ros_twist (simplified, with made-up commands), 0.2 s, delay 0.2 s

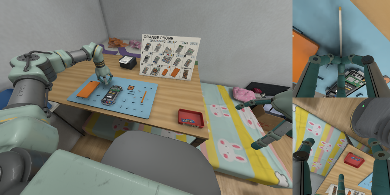R 334 -308 198, 0 0 -100, 0 100 0, 142, tips 0 -82 147, 71 41 147, -71 41 147. L 568 447 22, -1 1 -100, 92 -39 -1, 0, tips 0 8 133, 8 -5 133, -6 -4 132. Base. Camera 101 20 500, 64 17 -75, 26 -97 0

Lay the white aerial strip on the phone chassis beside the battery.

right_twist: {linear: {x: 0.000, y: 0.000, z: 0.000}, angular: {x: 0.00, y: 0.00, z: 0.00}}
right_gripper: {position: 0.142}
right_thumb: {thumb_x: 0.000, thumb_y: 0.000, thumb_z: 0.000}
right_index: {index_x: 0.000, index_y: 0.000, index_z: 0.000}
right_middle: {middle_x: 0.000, middle_y: 0.000, middle_z: 0.000}
left_twist: {linear: {x: -0.188, y: -0.148, z: 0.022}, angular: {x: -0.02, y: -0.02, z: -0.77}}
left_gripper: {position: 0.000}
left_thumb: {thumb_x: 0.000, thumb_y: 0.000, thumb_z: 0.000}
left_index: {index_x: 0.000, index_y: 0.000, index_z: 0.000}
left_middle: {middle_x: 0.000, middle_y: 0.000, middle_z: 0.000}
cmd_vel: {linear: {x: 0.000, y: 0.000}, angular: {z: 0.00}}
